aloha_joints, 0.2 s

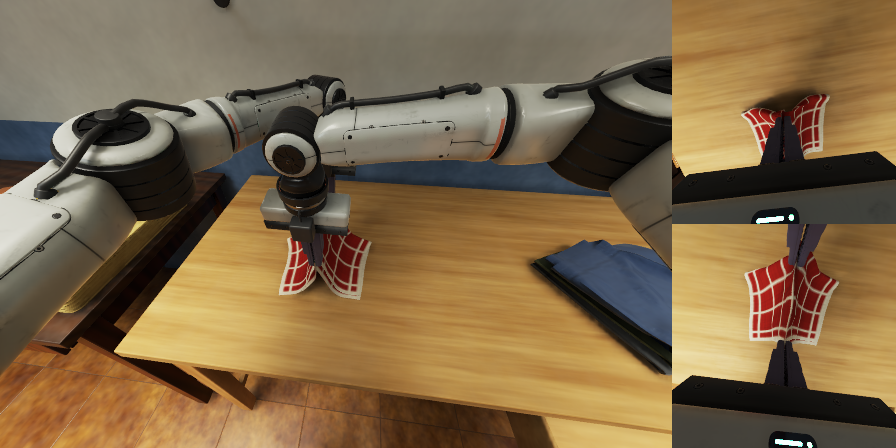R joints 106 5 -99 90 97 -82 92, 446 41 929, 16 -2 -99, -13 -99 0, 2. L joints 100 -5 -103 35 107 -90 -149, 598 21 930, 0 1 -100, -13 -99 -1, 3. Torso joints 311. Base. Head 0 42. Camera 154 0 1287, 74 0 -67, 0 -100 0
[1.740, -0.093, -1.801, 0.607, 1.863, -1.575, -2.596, 0.03, 1.856, 0.085, -1.737, 1.573, 1.697, -1.435, 1.600, 0.02, 0.311, 0.000, 0.000, 0.000, -0.002, 0.734]

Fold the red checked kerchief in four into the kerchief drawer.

[1.782, -0.110, -1.818, 0.569, 1.905, -1.610, -2.613, 0.01, 1.890, 0.085, -1.706, 1.555, 1.734, -1.473, 1.581, 0.00, 0.311, 0.000, 0.000, 0.000, -0.002, 0.734]
